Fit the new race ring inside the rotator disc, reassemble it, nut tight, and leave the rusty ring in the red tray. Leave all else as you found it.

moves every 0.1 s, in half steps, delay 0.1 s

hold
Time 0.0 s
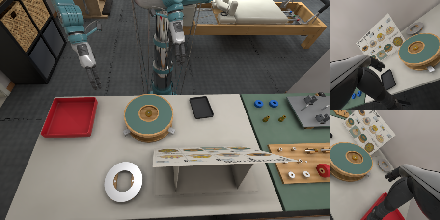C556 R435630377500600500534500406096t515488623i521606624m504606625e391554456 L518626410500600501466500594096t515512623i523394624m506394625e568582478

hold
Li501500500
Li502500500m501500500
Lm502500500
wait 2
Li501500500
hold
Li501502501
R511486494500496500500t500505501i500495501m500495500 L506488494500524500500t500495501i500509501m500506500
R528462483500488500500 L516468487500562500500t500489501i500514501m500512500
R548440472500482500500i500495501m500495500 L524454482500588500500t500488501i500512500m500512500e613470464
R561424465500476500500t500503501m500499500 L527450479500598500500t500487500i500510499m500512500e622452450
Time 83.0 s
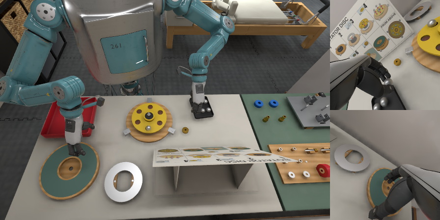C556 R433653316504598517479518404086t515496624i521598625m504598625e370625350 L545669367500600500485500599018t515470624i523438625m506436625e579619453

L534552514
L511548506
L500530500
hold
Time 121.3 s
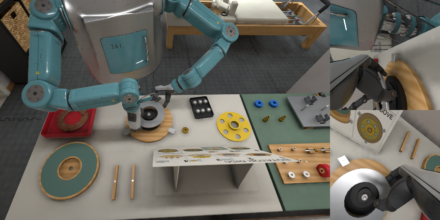C556 R481668348512582556482558420042t515518624i521575626m504575626e406616338 L498672370465579449584503447029t515484624i515423626m506457574e577616433

R501514501 L500524500
R503506500 L501518501t498499500
R501502499i500496499 L504512507
R500500497 L508504511
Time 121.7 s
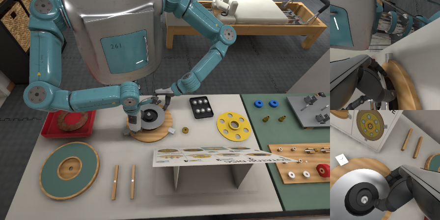C556 R481671348512582556482558420041t515518624i521574626m504575626e406618338 L498678371465579449585503447029t515484624i515423626m506457574e576619433

R496500493 L508500514
R494502491i500499500 L507500513i499500499
R494504489 L506500509
R494508489i499500500 L506500506i500499500
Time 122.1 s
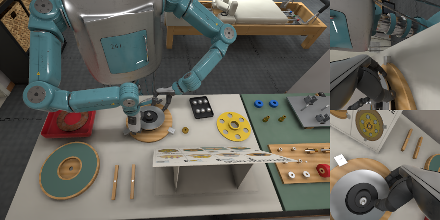C556 R480671347512582556482558420041t515518624i521573625m504575626e405618338 L499679373465579449585503447028t514483624i515424625m506457574e576618436

R496510490 Lt501500500
R496514490i500500499 L503498503
R494512489 L503496503
R494508489i501500500 L501496501
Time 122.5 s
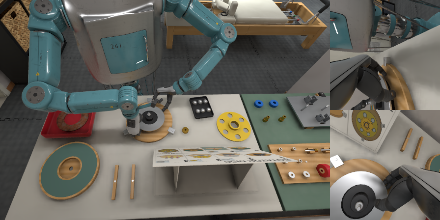C556 R479674345512582556482558420041t515518624i520574625m504575626e404618338 L500679374465579449585503447029t514483624i515423625m506457574e577618437

R494502489 L501494501
R493498487i500501501 L501494501
L501496501
hold
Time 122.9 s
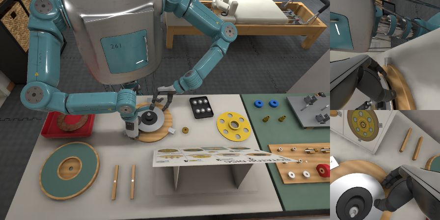C556 R478675343512582556482558420041t515518624i521574625m504575626e403618338 L501678374465579449585503447029t514483624i515423625m506457574e577618437

hold
R497472497t500498500i500502500m500503500 L506474503
R490448490497498500500t500492500i500508500m500508500 L514450506503498500500
R473444470493486501500t500487500i500513500m500513500 L541448499507484496500
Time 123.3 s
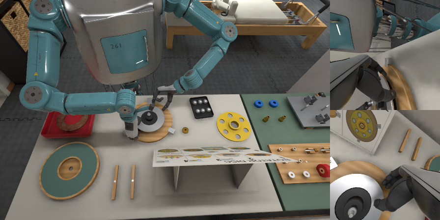C556 R477673342512582556482557420042t515518624i521575626m504575626e402617338 L501676375465579449585503447029t514483624i515423625m506457574e578617438

R457458450489470503500t500483500i500517500m500516500 L569466488513470493500e522456529
R440478433483460503500t500483500i500517500m500517500 L589484477517458492500e521458530
R431492424479454501500 L598496471520454492500
R426500419479450498500m500506499e425470501 L604500468521452493500
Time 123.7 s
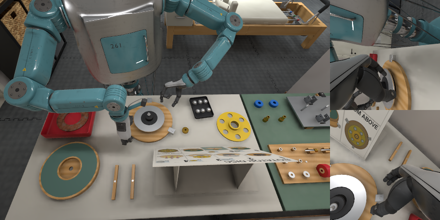C556 R469664332502586550497550414077t515501625i521593626m504593626e395610335 L514668373478584450593503464029t514483624i515423625m506457574e582608443

R426500419479448496500 L604500468521452496500
R424500420477450494500 L604502468521450496500
R423500421479450493500 L605504470523450497500
R423500421480450491500 L605502467523450500500
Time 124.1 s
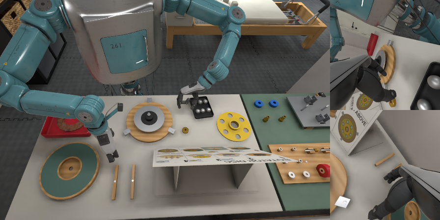C556 R453664315489593534530536412089t515495624i521599626m504599625e379605337 L536668367497592460600503499029t514483624i515423625m506457574e584604447

R423500421480450488500 L605502467521452502500
R423500421482450487500 L605502467520452503500
R424500423483452486500 L606504468521450504500e499492476
R436502434485460487500 L608502467521450507500e497494469
